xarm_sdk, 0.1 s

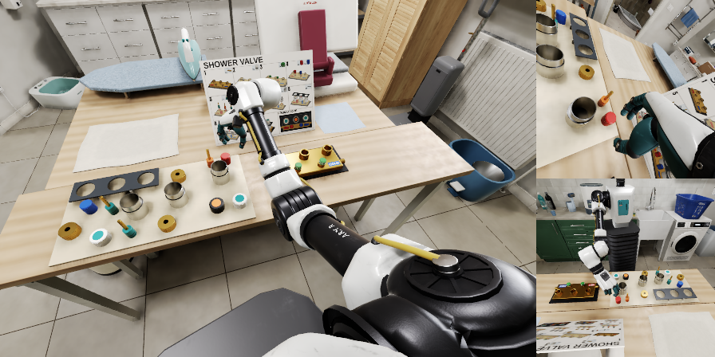R 632 -226 113, 0 0 -100, 83 56 0, 44, tips 15 17 124, 24 76 126, 6 76 125, -10 40 66, -21 39 59. Base. Camera 82 -41 630, 54 -32 -78, -48 -88 2
arm.set_servo_cartesian([632.1, -225.8, 112.7, -179.9, -0.3, 123.7])
arm.set_gripper_position(387)
arm.move_thumb(14.7, 17.4, 124.2)
arm.move_index(24.1, 76.0, 125.8)
arm.move_middle(5.9, 76.4, 125.4)
arm.move_ring(-10.0, 40.0, 65.8)
arm.move_little(-21.4, 39.5, 59.0)
base.move(0.0, 0.0, 0.0)

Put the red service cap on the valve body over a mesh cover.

arm.set_servo_cartesian([654.6, -200.3, 82.7, -180.0, -0.3, 124.1])
arm.set_gripper_position(386)
arm.move_thumb(14.8, 17.4, 124.2)
arm.move_index(24.1, 76.1, 125.8)
arm.move_ring(-10.1, 40.7, 65.9)
arm.move_little(-21.8, 39.6, 58.7)
